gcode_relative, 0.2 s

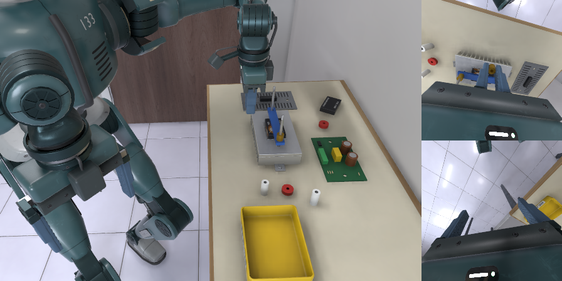R 391 -144 946, 0 0 -100, 0 100 0, 110. L 337 303 863, 0 1 -100, -68 73 0, 15. Base. Camera 710 -232 1325, -52 54 -66, 74 67 -3

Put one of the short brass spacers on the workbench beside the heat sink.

T2 G91 G1 X-3.8 Y-19.2 Z-46.5 A0.0 B0.0 C0.0 S9.1
